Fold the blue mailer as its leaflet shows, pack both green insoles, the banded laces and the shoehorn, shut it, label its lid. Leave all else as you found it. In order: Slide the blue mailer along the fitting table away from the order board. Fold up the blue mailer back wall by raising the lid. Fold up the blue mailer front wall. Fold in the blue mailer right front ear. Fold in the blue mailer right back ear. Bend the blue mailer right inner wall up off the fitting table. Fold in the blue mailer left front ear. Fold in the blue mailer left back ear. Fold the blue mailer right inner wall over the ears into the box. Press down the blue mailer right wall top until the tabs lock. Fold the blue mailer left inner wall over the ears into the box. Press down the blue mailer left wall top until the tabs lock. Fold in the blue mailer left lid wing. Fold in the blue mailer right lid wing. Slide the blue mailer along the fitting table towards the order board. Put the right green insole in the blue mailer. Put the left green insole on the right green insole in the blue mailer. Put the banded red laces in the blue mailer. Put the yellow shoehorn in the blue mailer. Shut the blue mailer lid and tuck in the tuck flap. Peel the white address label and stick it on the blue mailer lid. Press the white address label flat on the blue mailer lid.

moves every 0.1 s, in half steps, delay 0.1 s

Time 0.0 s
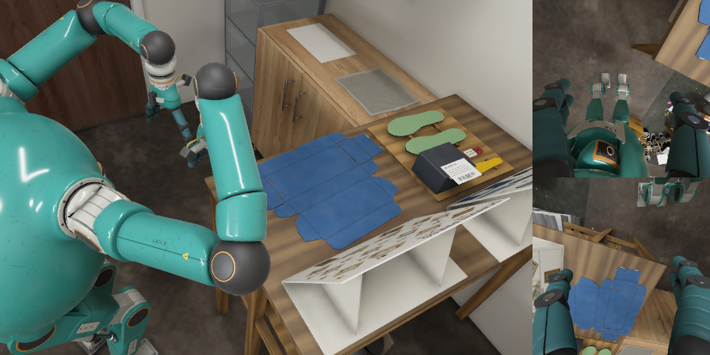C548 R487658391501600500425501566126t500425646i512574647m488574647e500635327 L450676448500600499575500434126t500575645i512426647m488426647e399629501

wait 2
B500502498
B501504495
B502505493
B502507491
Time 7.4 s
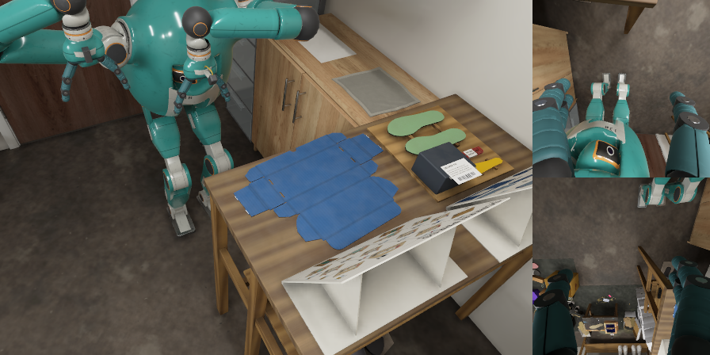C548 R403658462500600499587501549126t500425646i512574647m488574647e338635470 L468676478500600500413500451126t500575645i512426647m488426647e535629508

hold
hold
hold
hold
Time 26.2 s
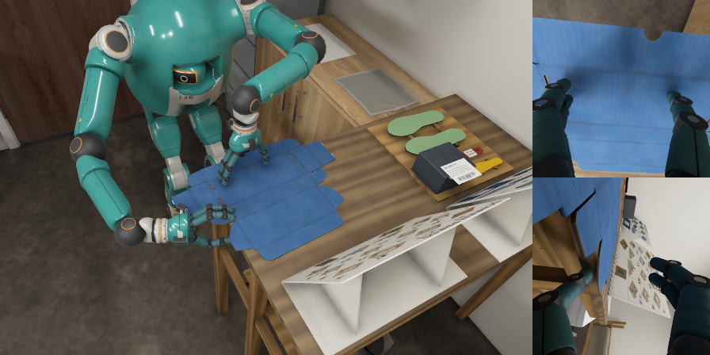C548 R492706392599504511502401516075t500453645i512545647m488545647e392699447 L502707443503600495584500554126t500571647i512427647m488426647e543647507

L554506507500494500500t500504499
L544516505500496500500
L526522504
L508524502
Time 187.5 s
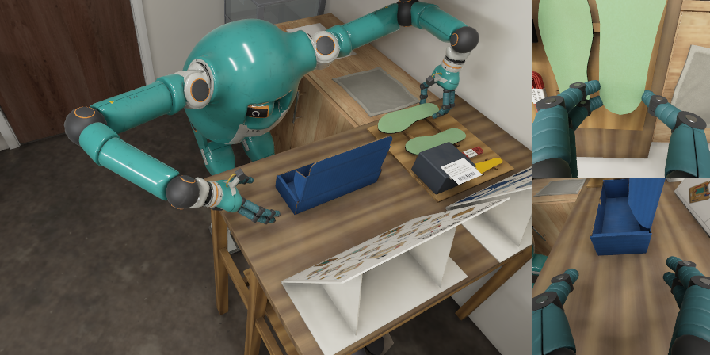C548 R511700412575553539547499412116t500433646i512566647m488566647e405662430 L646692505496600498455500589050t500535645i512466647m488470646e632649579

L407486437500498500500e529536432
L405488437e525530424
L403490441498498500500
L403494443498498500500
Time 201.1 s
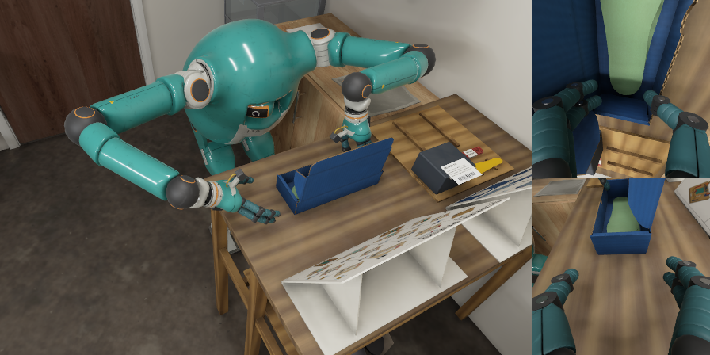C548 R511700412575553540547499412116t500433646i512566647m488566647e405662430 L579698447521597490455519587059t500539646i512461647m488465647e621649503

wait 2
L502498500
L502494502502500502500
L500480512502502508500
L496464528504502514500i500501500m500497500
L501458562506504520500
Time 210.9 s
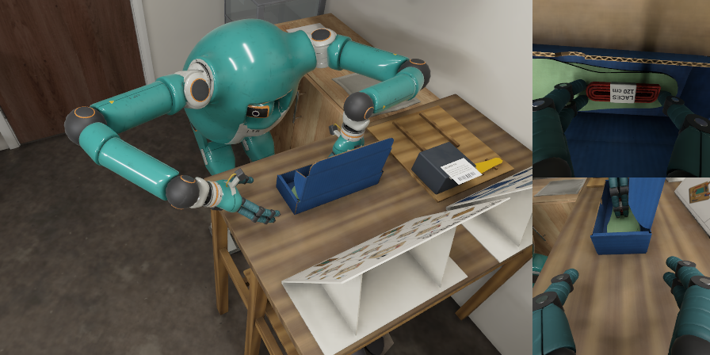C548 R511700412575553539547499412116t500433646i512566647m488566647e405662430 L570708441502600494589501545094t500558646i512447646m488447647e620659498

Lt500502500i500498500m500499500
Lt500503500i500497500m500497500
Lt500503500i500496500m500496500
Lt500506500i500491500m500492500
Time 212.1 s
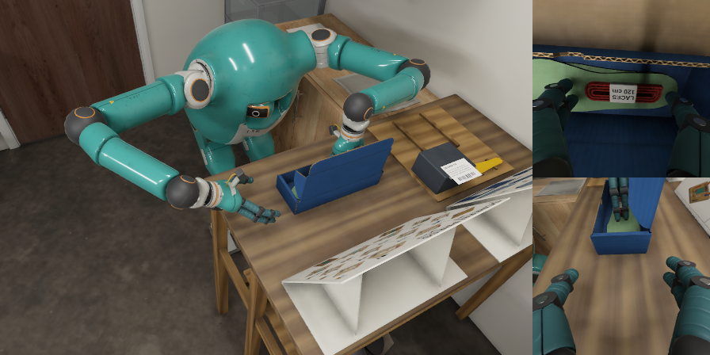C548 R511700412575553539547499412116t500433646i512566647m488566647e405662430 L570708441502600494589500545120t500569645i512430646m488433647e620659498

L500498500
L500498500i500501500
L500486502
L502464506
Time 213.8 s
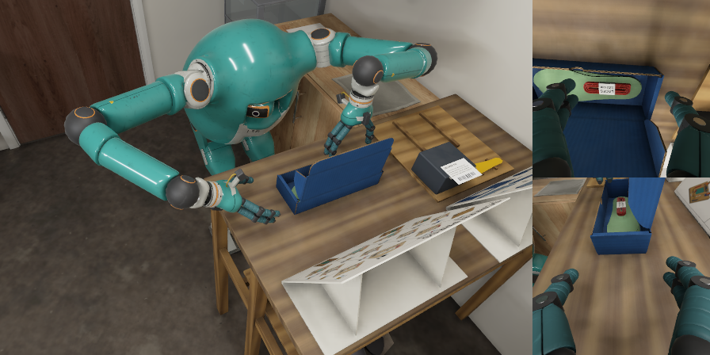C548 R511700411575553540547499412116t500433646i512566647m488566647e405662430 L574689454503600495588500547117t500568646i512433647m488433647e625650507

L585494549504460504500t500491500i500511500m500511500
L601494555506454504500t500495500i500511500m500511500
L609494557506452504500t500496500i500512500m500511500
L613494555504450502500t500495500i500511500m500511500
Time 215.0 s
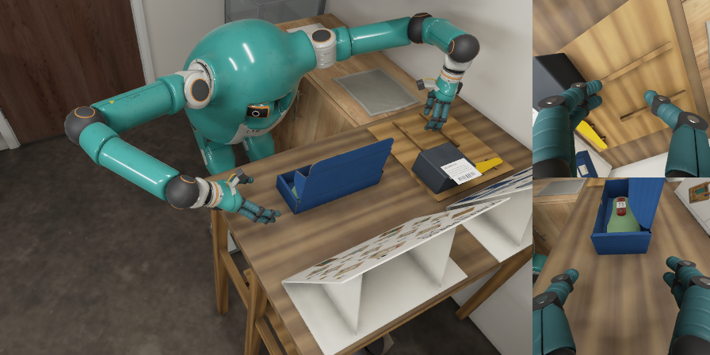C548 R511700412575553539547499412116t500433646i512566647m488566647e405662430 L642686484499600500505500600054t500538646i512468647m488467647e638650555

L614512465500458498500t500499500i500501500m500501500e501504442
L599516437500466498500t500494500i500502500m500503500
L587516423500470498500t500497500i500498500m500498500
L567516427500478498500t500498500i500498500m500498500
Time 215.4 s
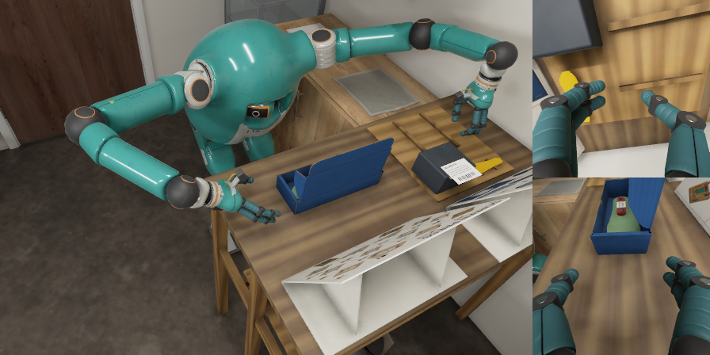C548 R511700412575553539547499412116t500433646i512566647m488566647e405662430 L666688478499600500474500596046t500534645i512471646m488471647e638652544

L551512441498484496500
L541510451498488496500
L537508456498490496500
L530506462500490498500
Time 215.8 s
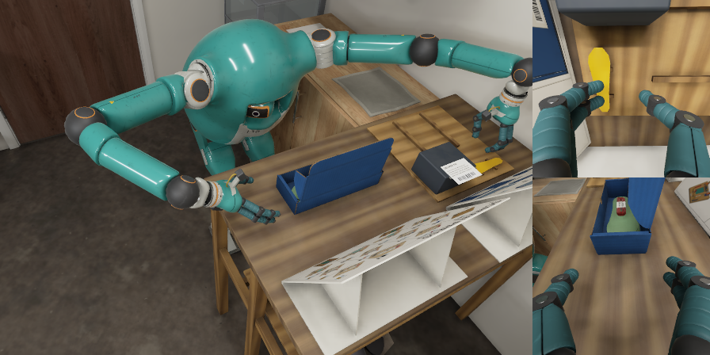C548 R511700412575553539547499412116t500433646i512566647m488566647e405662430 L678692466500600500460500592046t500533645i512469646m488469647e633653523

L516504476500494498500
hold
hold
hold
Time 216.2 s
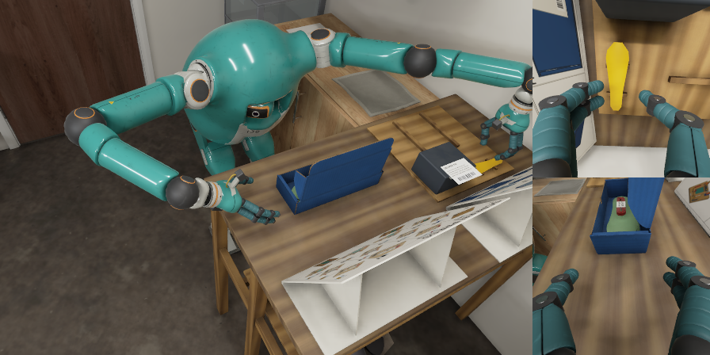C548 R511700411575553540547499412116t500433646i512566647m488566647e405662430 L682693461500600499456501590046t500533645i512469646m488469647e625652507

hold
hold
hold
hold
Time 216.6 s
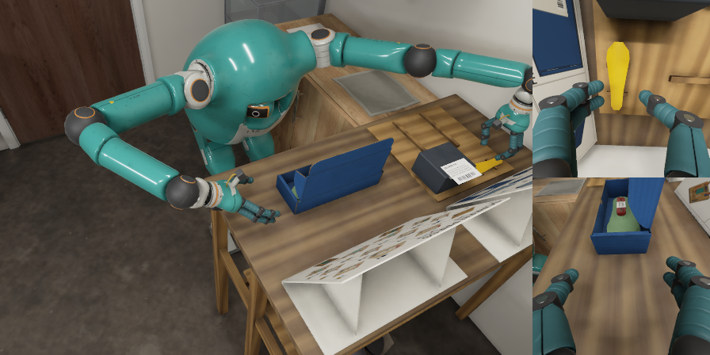C548 R511700411575553540547499412116t500433646i512566647m488566647e405662430 L682693461501600499456501590046t500533645i512469646m488469647e625652507

L504518498
L508536496
L510546494500498500500
L510546492
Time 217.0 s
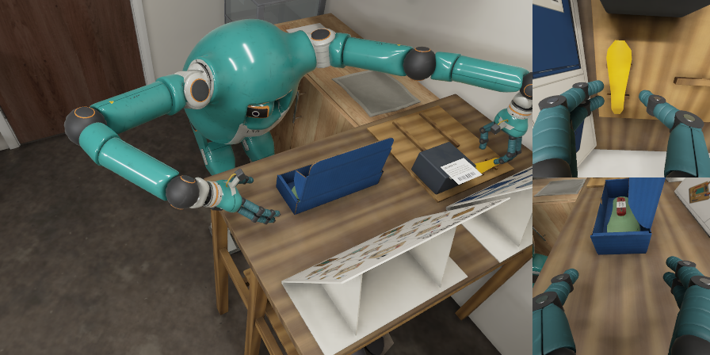C548 R511700412575553539547499412116t500433646i512566647m488566647e405662430 L684698461501600499456501590046t500533645i512469646m488469647e625654506

L506544494
L504536494
L502532496e512518510
L500528498e518516522
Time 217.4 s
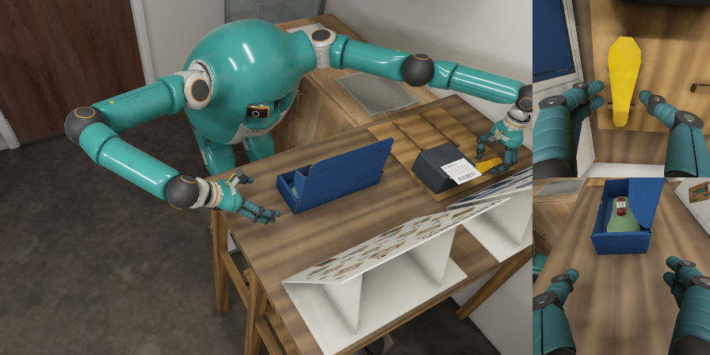C548 R511700412575553539547499412116t500433646i512566647m488566647e405662430 L685706459501600499455501589046t500533645i512469646m488469647e625658505

L500518500e516510520
hold
hold
L502506498
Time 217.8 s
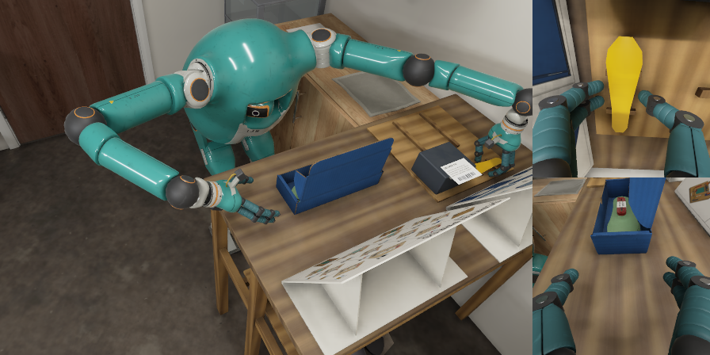C548 R511700412575553540547499412116t500433646i512566647m488566647e405662430 L684709460501600500455501589045t500531645i512469646m488469647e628660508

Lt500501501
Lt500497501i500504500m500504500
L502498498t500496501m500505500
L502492498t500496500i500504500
L502492498t500495500i500504500m500505500
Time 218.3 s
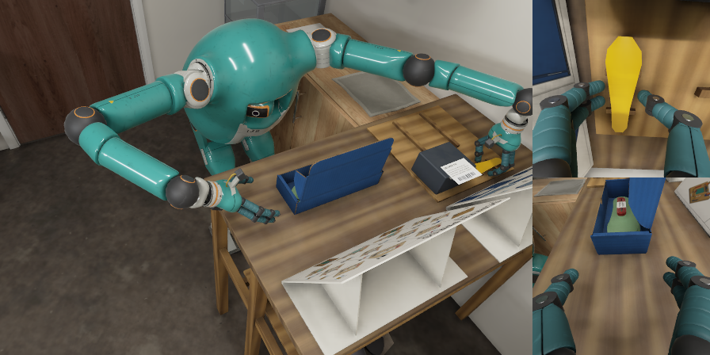C548 R511700412575553539547499412116t500433646i512566647m488566647e405662430 L684708460501600500455501589041t500530646i512472646m488472647e627660507

Lt500495500i500504500m500505500
Lt500495500i500504500m500505500
Lt500495500i500504500m500505500
Lt500499500i500500501m500501500
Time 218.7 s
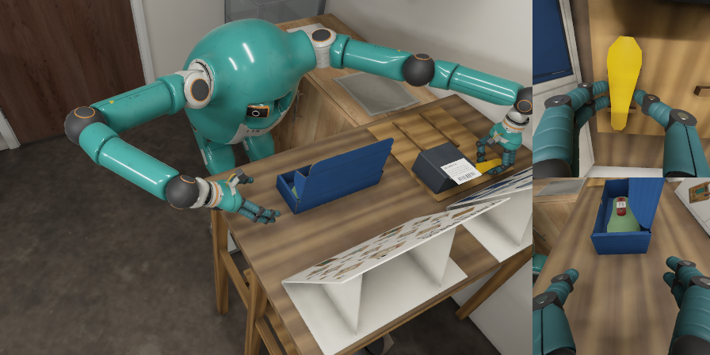C548 R511700412575553539547499412116t500433646i512566647m488566647e405662430 L685707460501600499455501589031t500524646i512476646m488477647e627659507

Lt500496498i500502499m500502499
Lt500494498i500504499m500504499
hold
Lt500494499i500505499m500505499
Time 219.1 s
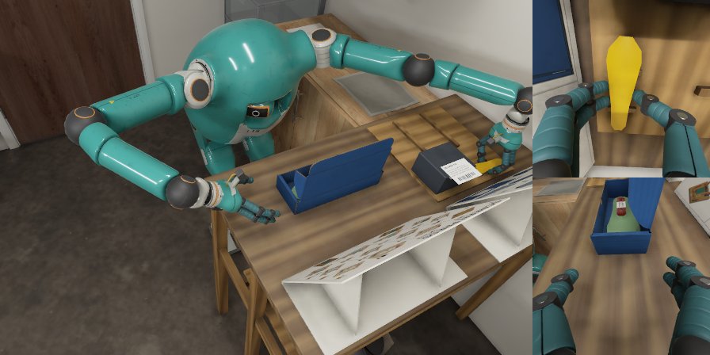C548 R511700412575553539547499412116t500433646i512566647m488566647e405662430 L685707460501600499455501589030t500523645i512476647m488477647e627659507

L500496502
L498480508
L496462514
L492450522
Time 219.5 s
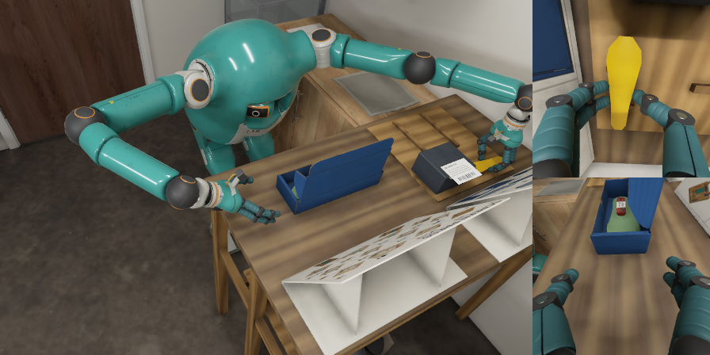C548 R511700411575553540547499412116t500433646i512566647m488566647e405662430 L684705461501600499455501589029t500523646i512476647m488478647e628659508

L486446528
L476458534500496500500e531480576
L464472540500492502500
L459482547500490502500
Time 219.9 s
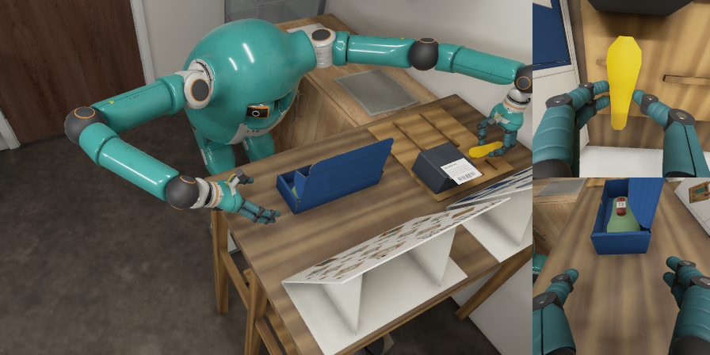C548 R511700411575553540547499412116t500433646i512566647m488566647e405662430 L681695467502600499453501588029t500523646i512476647m488478647e633654521

L449480553500490502500
L433482565502486502500
L417482569500484502500
L399482563500482502500
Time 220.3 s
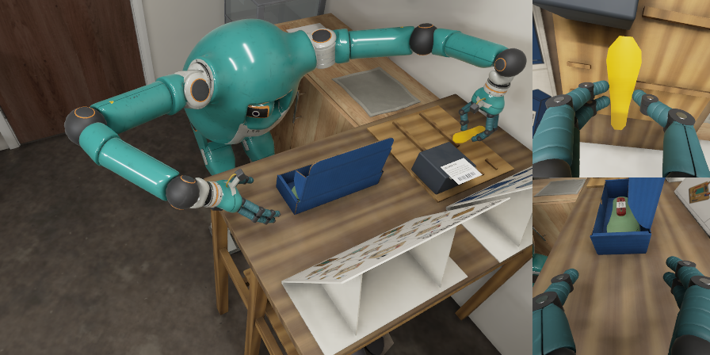C548 R511700411575553540547499412116t500433646i512566647m488566647e405662430 L668691479501600500445501584029t500523646i512476647m488478647e638653542

L385484543500484504500e493480574
L374490514498486504500
L370494488496488504500
L370498472496490504500
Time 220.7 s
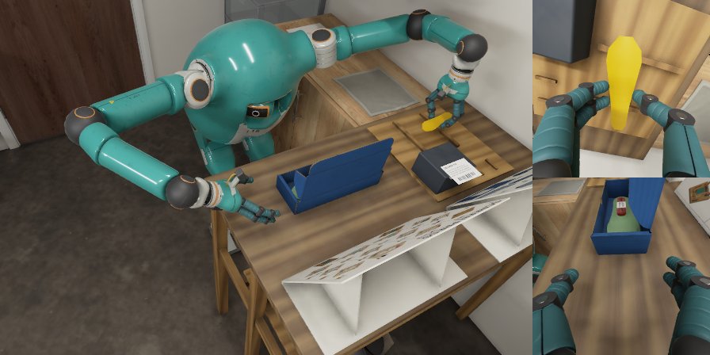C548 R511700412575553540547499412116t500433646i512566647m488566647e405662430 L643688486501600498436502577029t500523646i512476647m488478647e637650558

L374500462494490504500
L373500458494492502500
L371500458494492502500
L373500460494490502500e493486430
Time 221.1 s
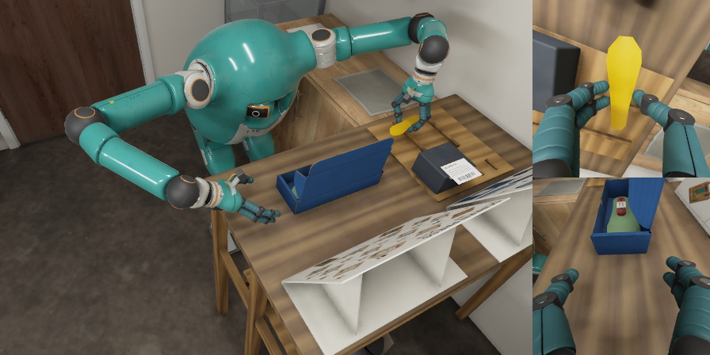C548 R511700412575553540547499412116t500433646i512566647m488566647e405662430 L616687478501600494431505572029t500523646i512476647m488478647e638649552

L375500458494490504500
L379500453494492504500
L383502445494492502500
L387502437492490502500
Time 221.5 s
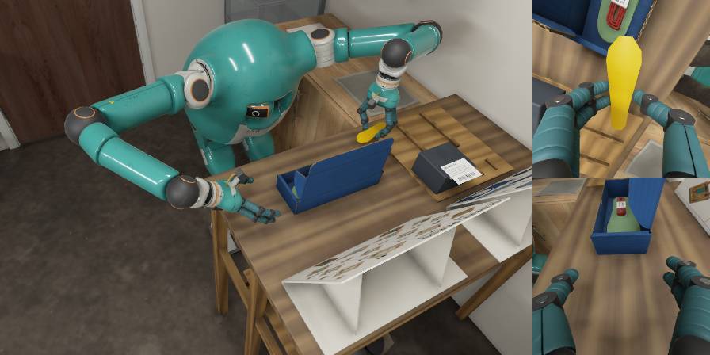C548 R511700412575553540547499412116t500433646i512566647m488566647e405662430 L590687469500600490426506567029t500523646i512476647m488478647e635647534

L391504429490490504500e455486399
L397504423488490504500e447484405
L401504423488490504500
L407506425490490504500
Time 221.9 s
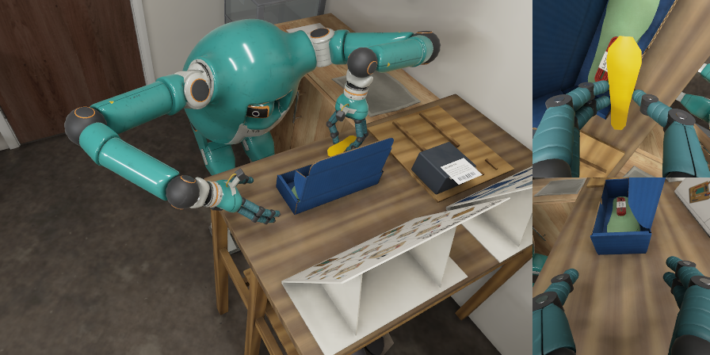C548 R511700412575553540547499412116t500433646i512566647m488566647e405662430 L566688453499599483421510561029t500523646i512476647m488478647e625644512

L415506431490492504500
L433504445492492502500
L456502463494496502500
L478500482496498500500
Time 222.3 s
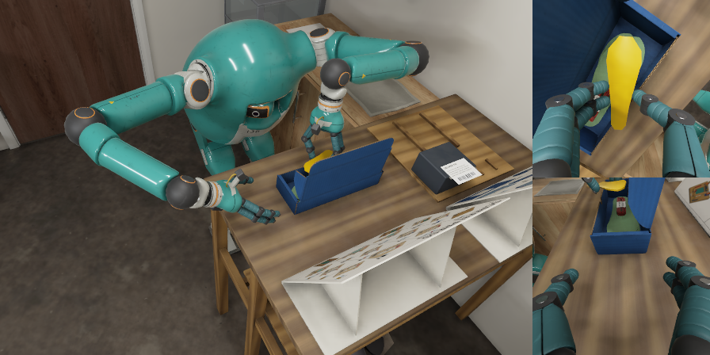C548 R511700411575553540547499412116t500433646i512566647m488566647e405662430 L550689439498597478417511555029t500523646i512476647m488478647e612643495

hold
L502500502498500500500
hold
hold
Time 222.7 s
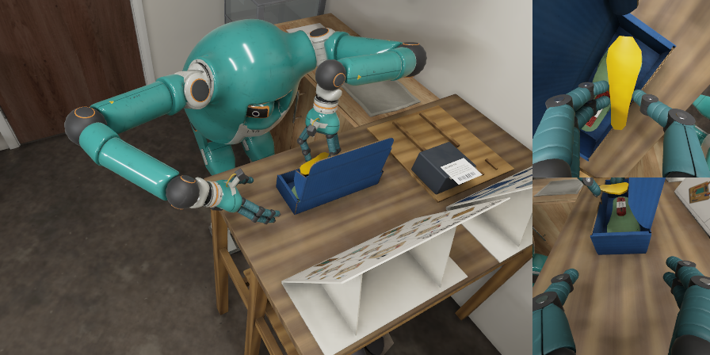C548 R511700412575553539547499412116t500433646i512566647m488566647e405662430 L548689438499597476417512555029t500523646i512476647m488478647e610643493

L504510484500500506500
L506522470502498510500
L506534466502498510500
L504542470502500508500e502524492
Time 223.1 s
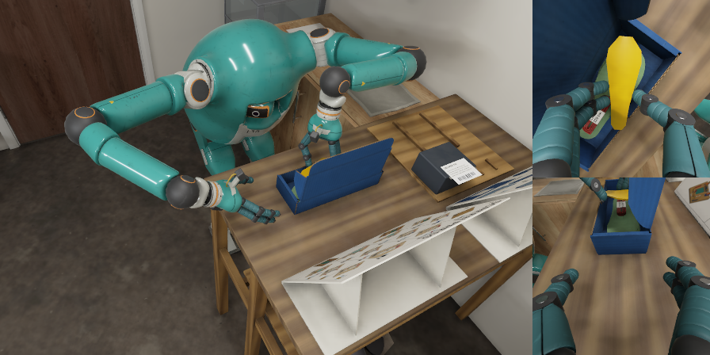C548 R511700412575553539547499412116t500433646i512566647m488566647e405662430 L549692434494597477416508554029t500523646i512476647m488478647e611646493

L502544480
L500542492502500502500
L500536498
L500530498
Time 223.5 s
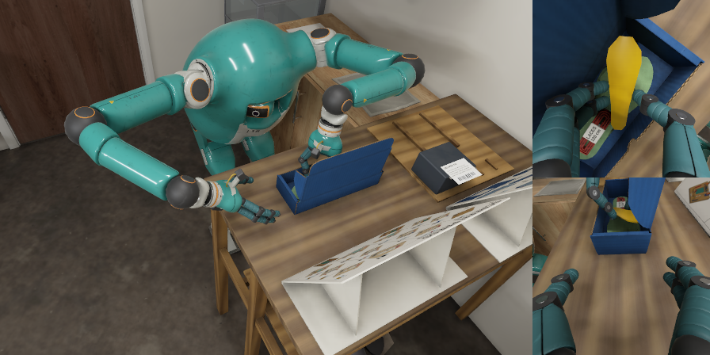C548 R511700412575553539547499412116t500433646i512566647m488566647e405662430 L549702431491597478416504554029t500523646i512476647m488478647e611651491

L500518500
hold
Lt500495498i500503499m500504499
Lt500497499i500503499m500503499
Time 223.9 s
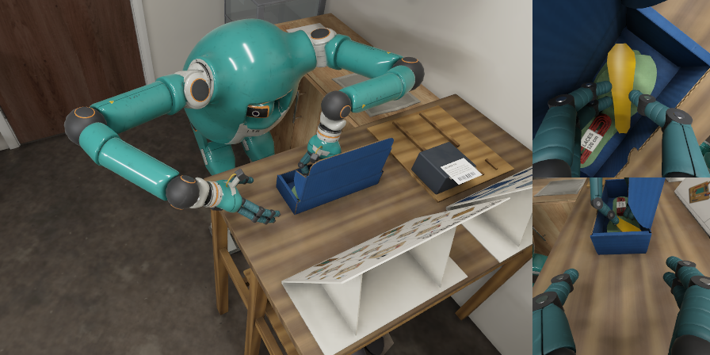C548 R511700412575553539547499412116t500433646i512566647m488566647e405662430 L549705431491597478416504554020t500518644i512480646m488481646e611653491

Lt500498501i500503501m500503501
hold
R506504504498500498500 Lt500512501i500491501m500489501
R518516512496498492500
R532526518496496488500 Lt500511500i500491500
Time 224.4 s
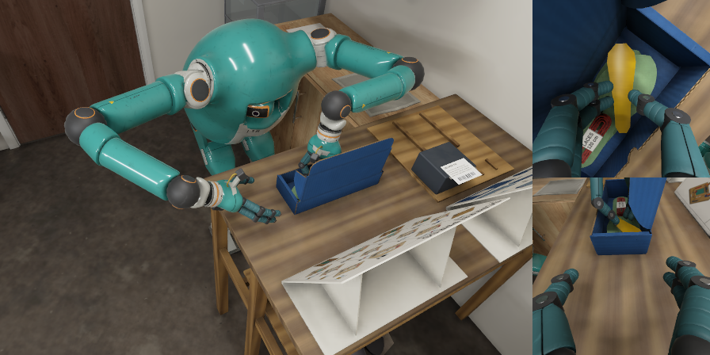C548 R512701412575553539547498412116t500433646i512566647m488566647e405662430 L549705431491597478416504554024t500521645i512479646m488480647e611653491

R544528523494494486500
R552524527496496488500 L500498500
R554518527498498494500
R550512525498500498500 L500488500
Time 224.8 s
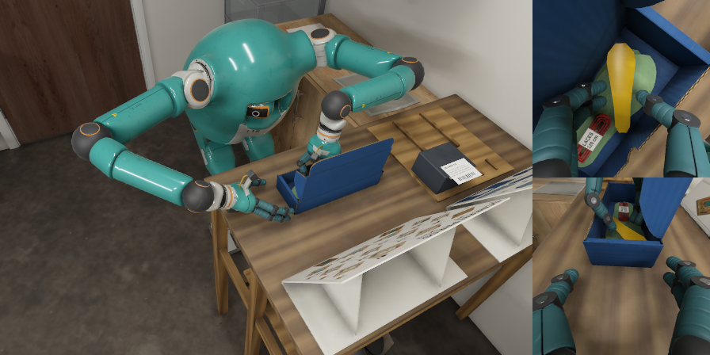C548 R522706417579547540550491414116t500433646i512566647m488566647e408671426 L549705431491597478416505554038t500528645i512473646m488473647e611653491

R546510523 L500470502502502498500
R534506518 L498452510504506494500
R516502508 L496440522506512488500
L494438530504516484500
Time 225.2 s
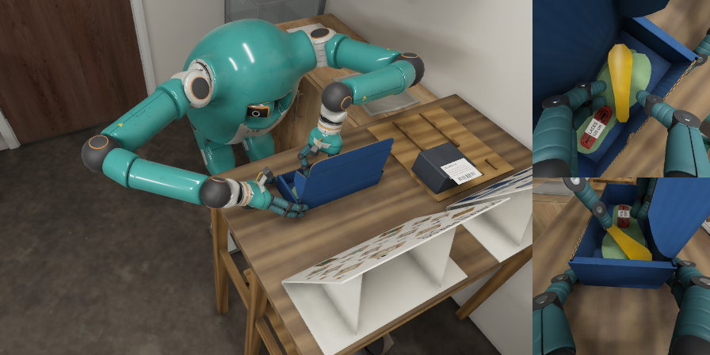C548 R531708422579547540550490414116t500433646i512566647m488566647e413677422 L549697432494598480418506557039t500529645i512473646m488473647e610650491

L494448532502518484500
L496466526502514488500
L500484512502508494500
hold
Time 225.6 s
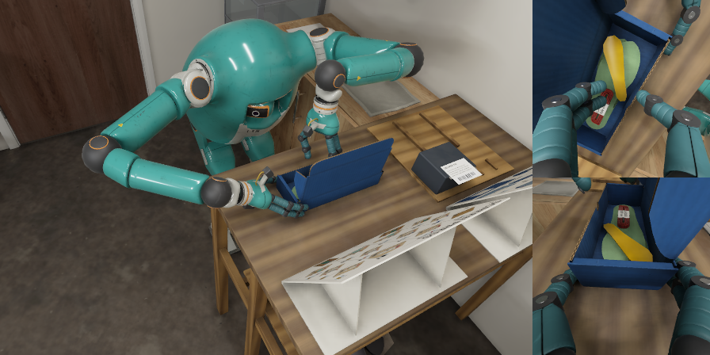C548 R531708422579547540549490414116t500433646i512566647m488566647e414677422 L549688438501598482426513566039t500529645i512473646m488473647e607642491

hold
hold
hold
Rt500504500i500497500m500498500 L490480498500510498500t500504500i500496500m500496500
Rt500506500i500495500m500496500 L480458498500524496500e480476496
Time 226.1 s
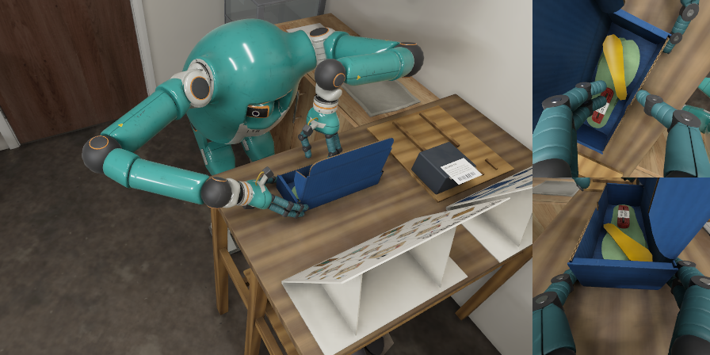C548 R531708422579547540549490414116t500433646i512566647m488566647e413677422 L549687438501598483427513567039t500529645i512473646m488473647e607642491

R500500500i500495500 L468434496498538494500e468464494
R500500500500498500500i500495500m500496500 L464418490498546494500e460460492
R502500500t500497500i500501500m500496500 L478406472496538494500
R502500500t500502501i500496501m500498500 L499404452496526494500
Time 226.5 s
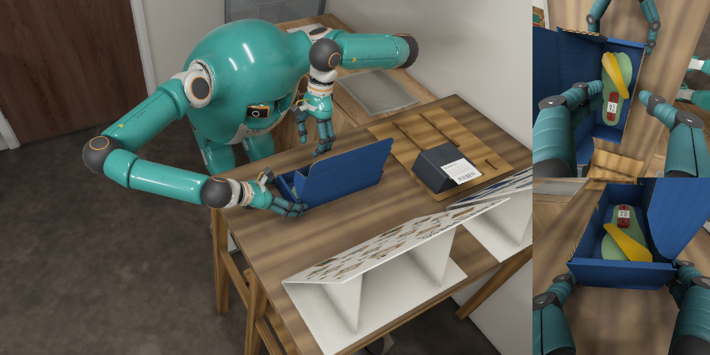C548 R531708422579547540550490414107t500437645i512562646m488561647e414677422 L542672436500598481449516584046t500532645i512469647m488469647e601636490

Rt500515502i500487502m500489501 L523422430496514496500
Rt500528502i500477502m500481502 L539446414
Rt500531501i500474502m500477502 L545472411500500500500
Rt500531500i500473501m500475501 L543488413502500500500
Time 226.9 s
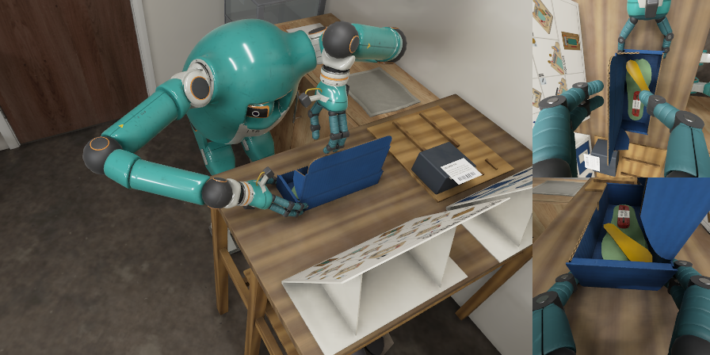C548 R531708422579547540550490414102t500440646i512560647m488558647e414677422 L548657420500598479456519588046t500532645i512469646m488469647e590630487

Rt500531499 L541502421502500500500
Ri500474500m500476500 L533512438
Rt500529499i500475500m500477500 L525518450500500500500
Rt500527500i500477501m500479501 L523520454
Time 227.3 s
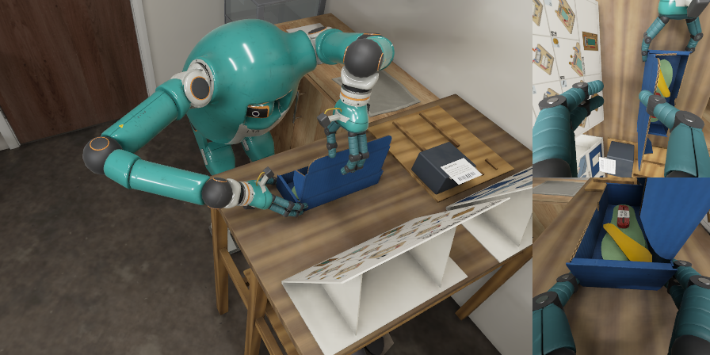C548 R531708422579547540550490414101t500440646i512560647m488558647e414677422 L555658406499598482457516589046t500532645i512469646m488469647e578632481

Rt500524501i500479501m500481501 L516528466
Rt500521501i500482501m500484501 L508538482498498498500
Rt500518501i500484501m500485501 L504534496
Rt500517501i500485501m500486501 L502518500
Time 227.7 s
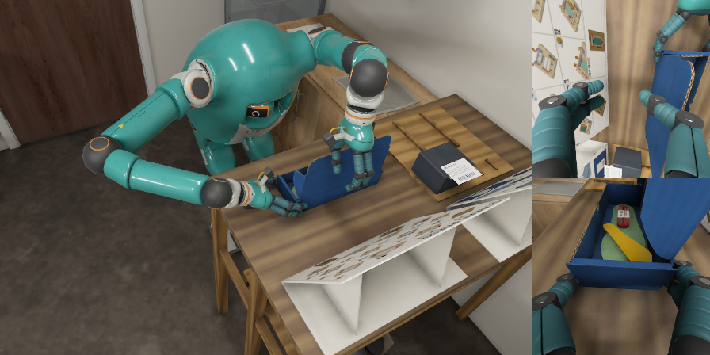C548 R531708422579547540550490414102t500440646i512560647m488558647e414677422 L558665400500598482456517588046t500532645i512469647m488469647e571635478

Rt500515501m500487501
Ri500486501m500488501
Rt500514501i500487501 L500500500
Rt500514502m500489501
L498500504498500500500
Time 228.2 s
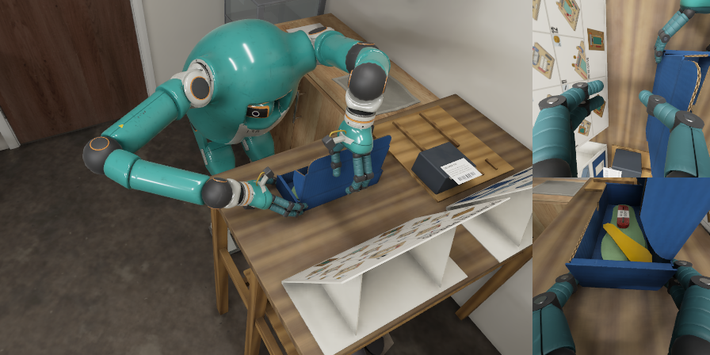C548 R531708422579547540550490414102t500439645i512560647m488558647e414677422 L558666400500598481456517588046t500532645i512469647m488469647e574637478

L490500522e544492515
L483500542496498498500e566488527
L473500560496498498500
L467504568
